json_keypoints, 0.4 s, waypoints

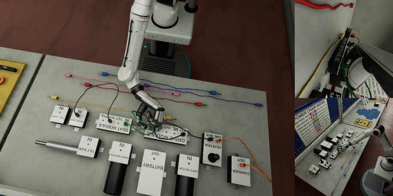R 780 36 908, 92 5 -40, -4 100 5, 15, tips 25 41 155, 25 92 157, 9 62 103, -14 57 92, -31 56 80. Base. Camera 968 47 1790, -37 -6 -93, -18 98 1
{"arm": {"points": [669.8, 29.2, 955.5, 780.4, 18.3, 906.9, 779.2, 52.9, 908.7], "thumb": [24.6, 41.1, 155.1], "index": [24.6, 91.7, 156.5], "middle": [9.1, 62.5, 102.7], "ring": [-13.9, 57.3, 91.8], "little": [-30.7, 56.0, 80.1]}, "base": [0.0, 0.0, 0.000]}

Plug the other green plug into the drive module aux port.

{"arm": {"points": [655.8, 28.0, 981.4, 766.4, 16.9, 932.9, 765.2, 52.0, 934.8], "thumb": [24.6, 41.0, 154.9], "index": [24.1, 92.2, 156.9], "middle": [9.1, 61.5, 104.6], "ring": [-13.9, 57.3, 93.8], "little": [-30.7, 56.0, 82.5]}, "base": [-0.1, 0.2, 0.000]}
